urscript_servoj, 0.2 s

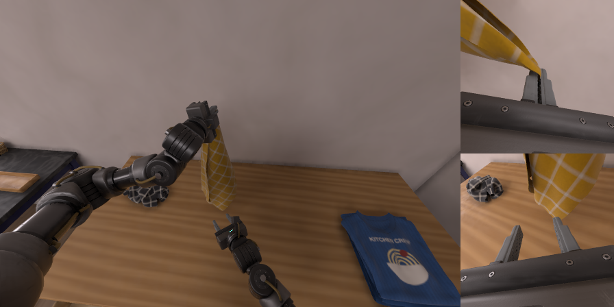R joints 5 -1 -48 87 11 -27 1, 501 92 946, 75 52 -42, 58 -81 3, 50. L joints 60 30 -68 121 36 -74 137, 653 128 1371, 98 -15 -9, 12 23 97, 2. Torso joints 945. Base. Head 7 41. Camera 134 10 1649, 75 9 -66, 12 -99 0
servoj([0.0914, -0.0118, -0.8309, 1.5238, 0.1969, -0.4668, 0.0243]) # right
rq_move(138) # right
servoj([1.0471, 0.5201, -1.1877, 2.1160, 0.6356, -1.2845, 2.3926]) # left
rq_move(250) # left
set_torso([0.945])
set_base([0.000, 0.000, 0.0000])
set_head([0.1215, 0.7214])

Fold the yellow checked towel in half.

servoj([1.0486, 0.5204, -1.1902, 2.1158, 0.6394, -1.2836, 2.3914]) # left
rq_move(253) # left
set_base([0.000, 0.000, -0.0003])
